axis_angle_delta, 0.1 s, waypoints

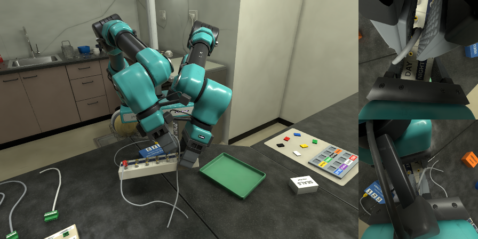R 818 -37 155, 24 41 -88, 97 -11 21, 10. L 815 6 104, 15 -48 -86, -98 3 -19, 60. Camera 1305 -87 492, -87 15 -47, 18 98 -3

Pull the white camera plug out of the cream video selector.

right position: -0.3 -1.0 1.4; gripper: 0.0
left position: 1.0 0.1 -1.8; rotation: -0.91 0.01 -0.42 1.3; gripper: 5.0
